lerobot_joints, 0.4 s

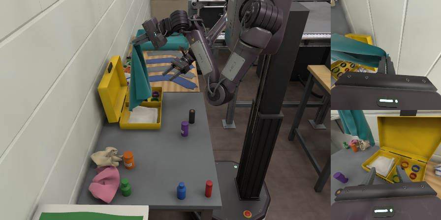R joints -30 60 -28 114 10 3 35, 399 -193 192, 75 51 -42, 57 -82 0, 60. L joints 20 5 -42 131 77 -77 40, 523 63 492, 85 -23 -47, 45 -13 88, 3. Torso joints 930. Base. Camera 369 1114 905, 3 -81 -59, -100 -2 -2
{"right_j1.pos": -29.6, "right_j2.pos": 60.1, "right_j3.pos": -27.5, "right_j4.pos": 114.0, "right_j5.pos": 9.9, "right_j6.pos": 2.9, "right_j7.pos": 35.4, "right_grip.pos": 54, "left_j1.pos": 19.8, "left_j2.pos": 4.9, "left_j3.pos": -42.4, "left_j4.pos": 130.5, "left_j5.pos": 77.1, "left_j6.pos": -77.0, "left_j7.pos": 40.0, "left_grip.pos": 2, "t1.pos": 929.8, "forward.pos": 0.0, "left.pos": 0.0, "turn_left.pos": 0.0}

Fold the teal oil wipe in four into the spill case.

{"right_j1.pos": -29.8, "right_j2.pos": 60.1, "right_j3.pos": -27.6, "right_j4.pos": 114.3, "right_j5.pos": 10.1, "right_j6.pos": 2.7, "right_j7.pos": 35.1, "right_grip.pos": 54, "left_j1.pos": 19.6, "left_j2.pos": 5.1, "left_j3.pos": -42.1, "left_j4.pos": 130.9, "left_j5.pos": 77.1, "left_j6.pos": -77.1, "left_j7.pos": 39.8, "left_grip.pos": 2, "t1.pos": 929.8, "forward.pos": -2.5, "left.pos": 4.1, "turn_left.pos": 0.0}
